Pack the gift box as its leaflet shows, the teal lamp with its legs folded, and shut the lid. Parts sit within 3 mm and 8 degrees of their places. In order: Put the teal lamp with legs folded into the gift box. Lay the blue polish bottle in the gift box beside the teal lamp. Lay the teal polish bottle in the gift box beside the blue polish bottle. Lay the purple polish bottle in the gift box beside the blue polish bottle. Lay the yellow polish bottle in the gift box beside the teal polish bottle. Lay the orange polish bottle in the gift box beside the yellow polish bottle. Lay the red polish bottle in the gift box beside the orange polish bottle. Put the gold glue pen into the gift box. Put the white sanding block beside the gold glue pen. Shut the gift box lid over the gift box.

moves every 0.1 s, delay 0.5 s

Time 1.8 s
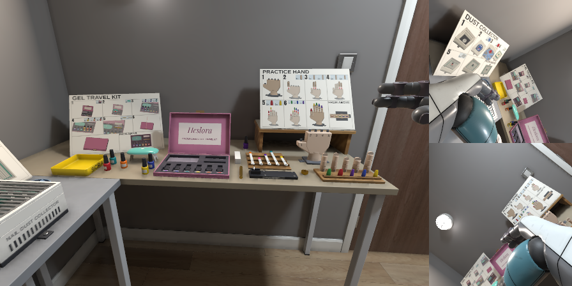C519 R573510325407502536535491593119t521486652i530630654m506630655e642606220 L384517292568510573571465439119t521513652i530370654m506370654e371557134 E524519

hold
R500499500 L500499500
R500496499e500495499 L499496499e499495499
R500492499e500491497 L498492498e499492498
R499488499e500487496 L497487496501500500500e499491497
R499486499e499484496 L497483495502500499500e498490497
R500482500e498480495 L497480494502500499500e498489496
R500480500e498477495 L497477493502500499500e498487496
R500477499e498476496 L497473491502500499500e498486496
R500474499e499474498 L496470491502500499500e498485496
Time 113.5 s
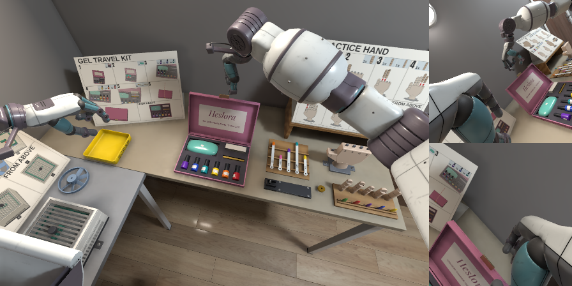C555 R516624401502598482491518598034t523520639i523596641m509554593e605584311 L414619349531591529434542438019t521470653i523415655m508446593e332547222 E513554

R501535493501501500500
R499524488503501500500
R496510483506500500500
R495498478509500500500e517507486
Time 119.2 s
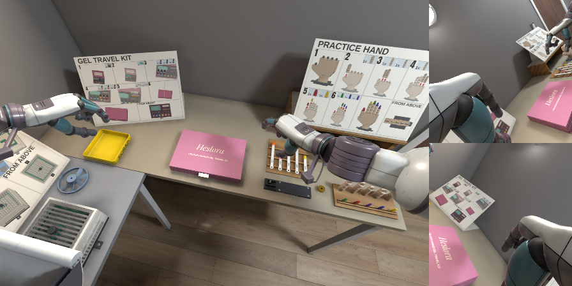C555 R550634349479590537456457579053t522508653i521608655m508554593e666569245 L414619349531591529434542438019t521470653i523415655m508446593e332547222 E513554

done
